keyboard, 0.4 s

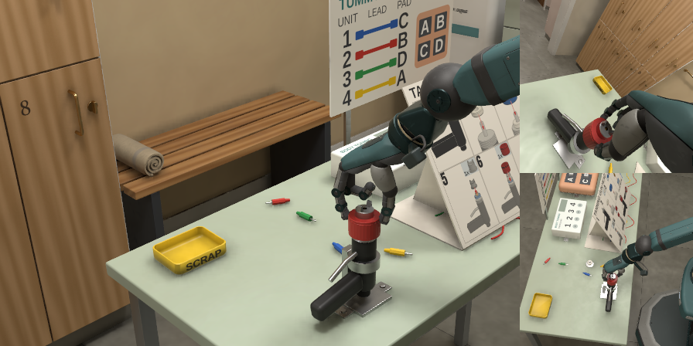R 130 546 959, 0 100 0, -81 0 58, 24, tips 7 20 124, 23 75 126, 6 44 76. Camera 704, -2 44 90, 100 5 0

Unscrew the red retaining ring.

> x24 thumb -2 3 2 index 5 -3 1
